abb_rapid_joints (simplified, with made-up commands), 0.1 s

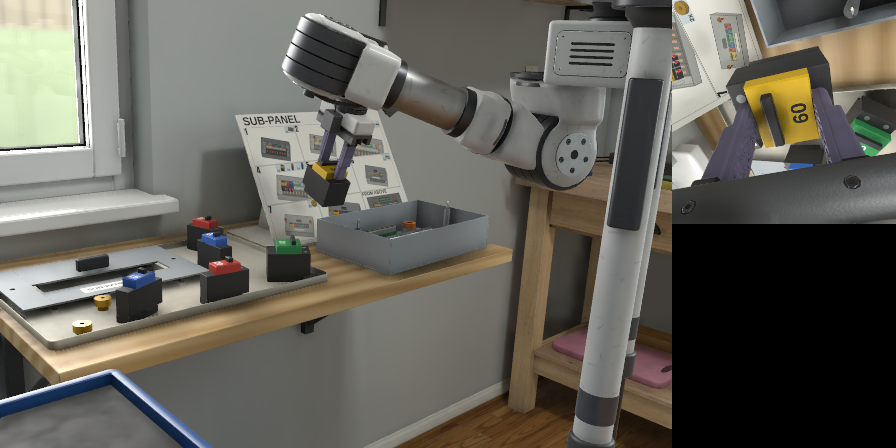R joints -49 108 79 126 86 79 32, 663 -133 188, 32 -9 -94, -87 37 -33, 43. Torso joints 638. Base. Camera 58 1036 407, 44 -87 -24, -89 -46 4
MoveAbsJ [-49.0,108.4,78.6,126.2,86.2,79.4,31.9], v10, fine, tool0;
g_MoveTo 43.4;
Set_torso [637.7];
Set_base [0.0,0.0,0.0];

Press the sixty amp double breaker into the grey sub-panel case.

MoveAbsJ [-42.0,108.1,77.1,126.4,79.6,84.2,23.3], v400, fine, tool0;
g_MoveTo 33.4;
Set_base [0.1,-0.1,0.0];
